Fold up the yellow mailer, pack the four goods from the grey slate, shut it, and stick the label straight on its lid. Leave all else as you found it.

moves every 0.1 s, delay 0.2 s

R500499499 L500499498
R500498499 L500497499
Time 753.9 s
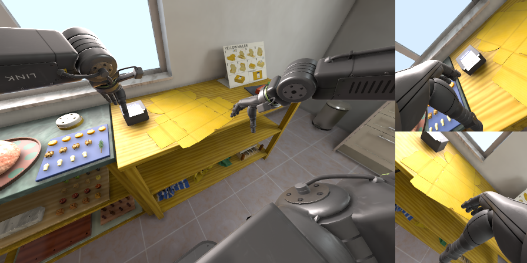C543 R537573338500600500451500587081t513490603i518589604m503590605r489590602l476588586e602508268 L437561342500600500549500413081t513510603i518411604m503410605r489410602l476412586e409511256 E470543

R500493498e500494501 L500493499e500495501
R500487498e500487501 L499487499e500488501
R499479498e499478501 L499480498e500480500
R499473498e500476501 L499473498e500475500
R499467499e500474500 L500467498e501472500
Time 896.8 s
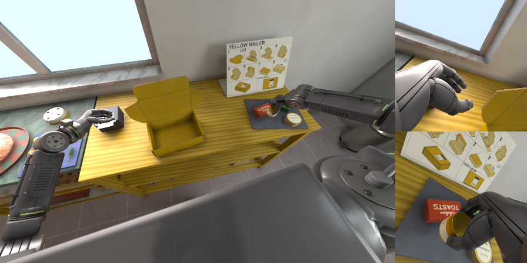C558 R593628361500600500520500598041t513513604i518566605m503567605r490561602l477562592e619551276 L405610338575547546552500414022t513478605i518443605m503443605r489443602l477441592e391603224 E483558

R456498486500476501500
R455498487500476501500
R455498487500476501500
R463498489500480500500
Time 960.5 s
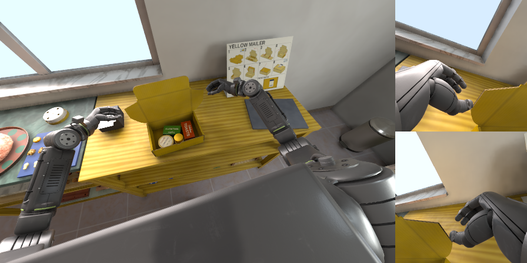C558 R512610376413547489487500599019t513523604i518555605m503556605r489557602l476559592e582604290 L412610341575547546553500415022t513478605i518443605m503443605r489443602l477441592e394605227 E483558

R479500491 L522499506
R480499491 L522499507
R484499493 L517499505
R490499495 L511499503
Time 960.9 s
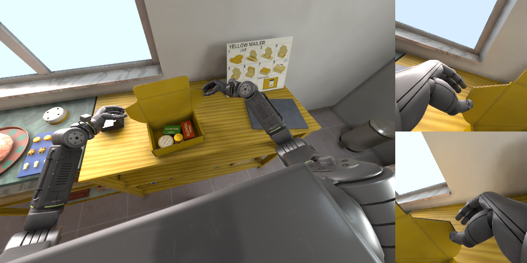C558 R506610374413547488486500599022t513522604i518556605m503557605r489557602l476559592e580605290 L418610342575547546553500415022t513478605i518443605m503443605r489443602l477441592e397607228 E483558

hold
hold
R500499499
hold
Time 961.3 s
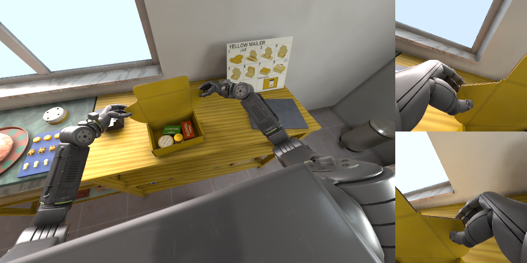C558 R502610373413547488486500599022t513522604i518556605m503557605r489557602l476559592e579606290 L422610344575547546553500415022t513478605i518443605m503443605r489443602l477441592e399609230 E483558

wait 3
L501499498
hold
hold
L500499499
hold
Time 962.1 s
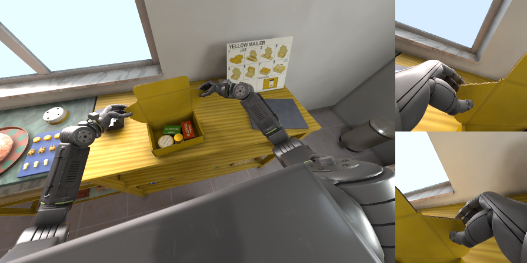C558 R502610373413547488486500599022t513522604i518556605m503557605r489557602l476559592e579606290 L423610344575547546553500415022t513478605i518443605m503443605r489443602l477441592e399609230 E483558

hold
Rt500504500i500495500m500495500r500494500l500495500 Lt500493499i500503500m500505500r500505500l500505500
hold
Rt500504500i500495500m500495500r500494500l500495500 Lr500505500l500505500
Rt500504500i500495500m500495500r500494500l501495500 Lt500496500i500503500m500505500r500506500l500506499
Rt500504500i500495500m500495500r500494500l501495500 Li500503500m500505500r500505500l500506499
Rt499504500i500495500m500495500r500494500l500495500 Lt500498500i500503500m500505500r500506500l500506500
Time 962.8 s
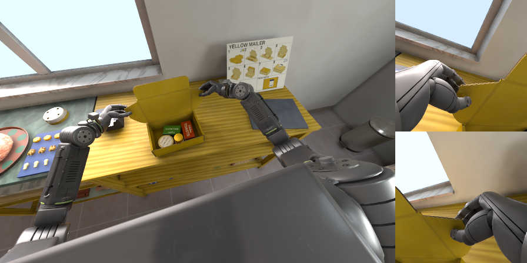C558 R502610373413547488486500599013t513526604i518551605m503552605r489551602l476554592e579606290 L422610344575547546553500415012t513472604i518446605m503448605r489448602l477446592e399609230 E483558

Ri500495500m500495500r500494500l500495500 Lt500497500i500503500m500505500l500505500
Rt500499500i500495500m500495500l500495500 Lt500496500i500503500m500505500r500500499l500505500
Rt500502500i500497500m500499500r500498499l500494500 Li500503500m500505500
Rt501510497i500497498m500499499r501497499 Lt500501500i500504500m500501500
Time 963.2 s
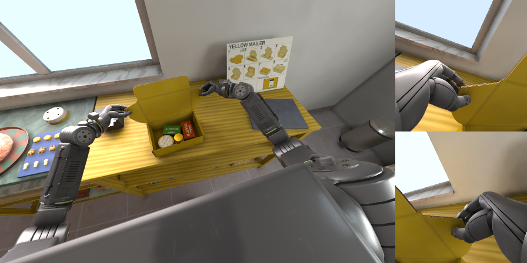C558 R502610373413547488486500599004t513529605i518545606m503545605r489545603l477547592e579606290 L422610344575547546553500415004t513469604i518450605m503454605r489453603l477454592e399609230 E483558

Rt502518494i499494497m501498498r501496498
Rt502521491i499492495m501496497 Li500504500
Li500504500
Rt502519492i500491496m500495498l500498500 Li500504500
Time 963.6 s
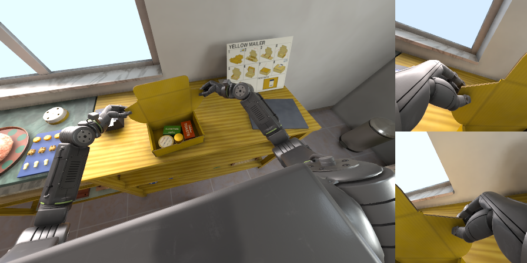C558 R502610373413547488486500599000t513531604i517543605m504544605r489545603l477543592e579606290 L422610344575547546553500415003t513470605i518454605m503454606r489452602l477456592e399609230 E483558

R501499499r501495498 Lt500495499i500501500m501503499l500502500
Lt501487496i500504498m501504498
Lt502480492i499508496m501506497r501501500
Rm500496498 Lt502481491i499509495m500507496
